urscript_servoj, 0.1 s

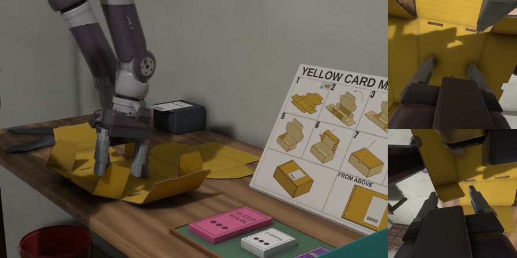R joints -17 43 41 76 7 33 -80, 386 -75 70, -23 0 -97, 97 1 -23, 78. L joints -17 50 52 54 36 24 -107, 454 16 18, 0 -25 -97, -100 0 0, 84. Torso joints 808. Base. Camera -161 -1139 475, 55 79 -26, 82 -57 -1
servoj([-0.2941, 0.7488, 0.7174, 1.3233, 0.1165, 0.5804, -1.3958]) # right
rq_move(44) # right
servoj([-0.2886, 0.8675, 0.9122, 0.9432, 0.6351, 0.4186, -1.8611]) # left
rq_move(27) # left
set_torso([0.808])
set_base([0.000, 0.000, 0.0000])

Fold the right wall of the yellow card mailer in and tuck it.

servoj([-0.3040, 0.6595, 0.7540, 1.3782, 0.0466, 0.4217, -1.3237]) # right
rq_move(47) # right
servoj([-0.2896, 0.8856, 0.9192, 0.9249, 0.6506, 0.4130, -1.8799]) # left
set_torso([0.807])
set_base([0.000, 0.000, -0.0001])
